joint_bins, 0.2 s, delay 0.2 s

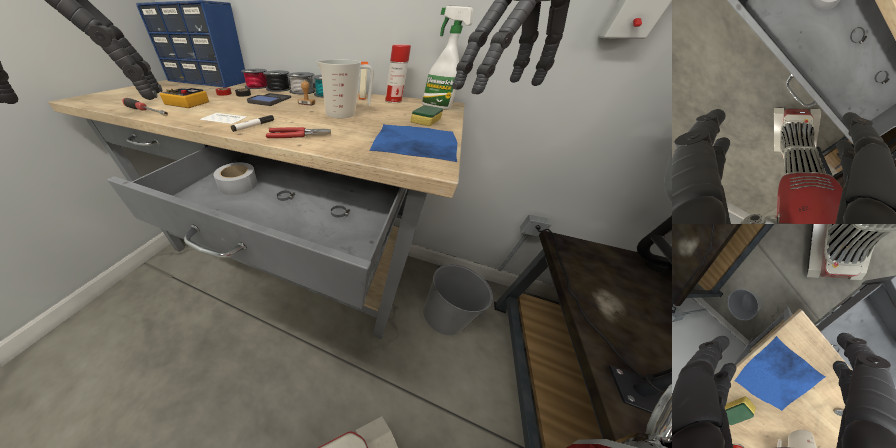R joints 165 55 -121 81 -61 115 109, 493 -429 1066, 0 0 -100, -7 100 0, 122, tips 18 -70 148, 18 68 148, -18 68 148, -18 -68 148. L joints 156 18 -121 65 -43 101 -52, 583 146 1072, 0 0 -100, 0 -100 0, 126, tips 18 74 147, 18 -74 147, -18 -74 147, -18 74 147. Torso joints 204. Camera 187 -30 1130, 70 -27 -66, -36 -93 0

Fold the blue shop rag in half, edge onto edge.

122 124 130 127 126 123 115 233 128 130 128 128 125 129 128 125 129 128 131 129 128 128 128 128 128 128 128 255 128 128 128 128 128 128 128 128 128 128 128 128 128
